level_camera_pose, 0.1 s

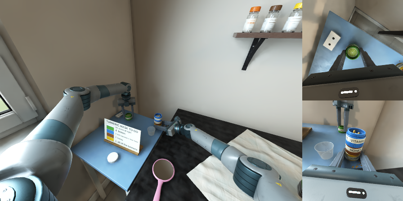R 53 596 654, -71 34 61, 65 0 76, 57. L -186 587 743, 0 100 0, 99 0 16, 56. Base. Camera 614, 0 51 86, 100 0 0
R513649413429534561565500576057 L453647436500600500599500516056 B500500500

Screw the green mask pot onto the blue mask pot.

R513649413429535561566500576046 L453645436500600500599500516046
